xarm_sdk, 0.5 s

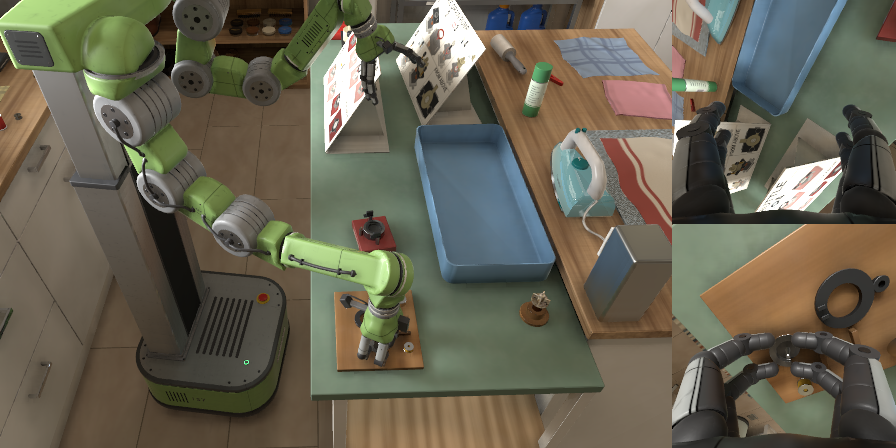R 555 -367 15, 0 0 -100, 30 95 0, 15, tips 19 -16 131, 18 15 131, -18 15 130, -18 -14 131. L 537 243 289, 50 5 -87, -72 -53 -45, 126, tips 18 74 147, 18 -74 147, -18 -74 147, -18 74 147. Camera 535 -984 1026, -8 69 -72, 99 12 0
right.set_servo_cartesian([554.7, -367.3, 14.5, 180.0, 0.1, 162.2])
right.set_gripper_position(104)
right.move_thumb(18.5, -16.0, 130.7)
right.move_index(18.4, 15.4, 130.8)
right.move_middle(-18.4, 14.5, 130.4)
right.move_ring(-18.4, -14.1, 130.8)
left.set_servo_cartesian([536.7, 242.7, 288.9, -152.6, -13.0, -60.6])
left.set_gripper_position(850)
left.move_thumb(18.4, 74.0, 146.6)
left.move_index(18.4, -74.1, 146.5)
left.move_middle(-18.4, -74.1, 146.5)
left.move_ring(-18.4, 74.1, 146.5)

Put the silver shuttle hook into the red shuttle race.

right.set_servo_cartesian([553.0, -352.3, 65.9, 180.0, 3.1, 168.0])
right.set_gripper_position(1)
right.move_thumb(18.4, -12.5, 128.7)
right.move_index(18.4, 8.7, 127.6)
right.move_middle(-18.4, 9.5, 128.4)
right.move_ring(-18.4, -8.2, 127.4)
left.set_servo_cartesian([536.9, 242.5, 288.9, -152.6, -13.0, -60.6])
